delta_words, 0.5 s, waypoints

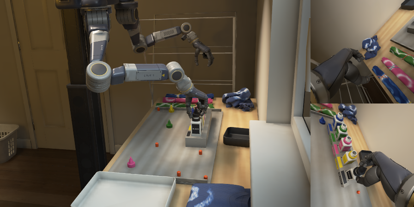R 149 523 1399, 0 100 -1, 86 1 51, 37, tips 15 21 124, 24 73 126, 7 72 125, -10 41 65, -21 39 59. L 268 447 2051, 0 100 0, -89 0 47, 60, tips 15 -9 124, 24 -84 125, 7 -84 125, -10 -40 66, -22 -39 60. Base. Camera 674, -2 32 95, 100 5 0

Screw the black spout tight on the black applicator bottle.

R right 3 up 1 ccw 55 close 1t500500500i500500500m500501500r500499501l500500500 L right 0 tipaway 0 open 1t500500500i500500500m500500500r500500500l500500500
